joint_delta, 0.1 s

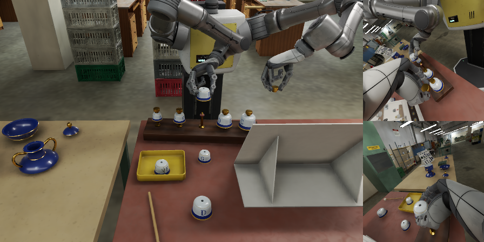R joints 116 30 -99 125 -97 113 43, 479 -107 1056, 76 -5 -65, -6 -100 0, 38, tips 14 22 134, 26 76 135, 6 78 135, -11 47 61. L joints 108 66 -109 95 -27 63 96, 543 139 1091, -1 0 -100, 33 94 0, 17, tips 15 -31 134, 26 -64 135, 6 -64 136, -11 -46 60. Torso joints 677. Base. Camera 1397 -292 1505, -84 9 -53, 12 99 -1

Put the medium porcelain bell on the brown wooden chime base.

R502485472499497472517485t502518496i499493499m500492498r500500500 L499500500500500499499485t497480494i497514495m500505498r500500500 T501 B500500500
